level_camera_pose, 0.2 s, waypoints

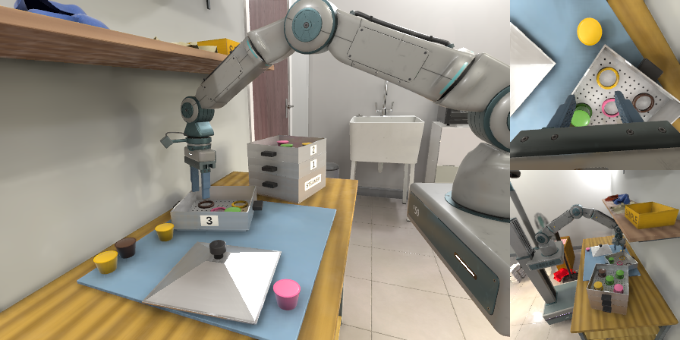R -166 262 751, -5 100 -4, -56 0 83, 63. Camera 382, -1 27 96, 100 4 0
R458565438495600496444500583063

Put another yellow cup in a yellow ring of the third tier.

R446566431491599494449500586063
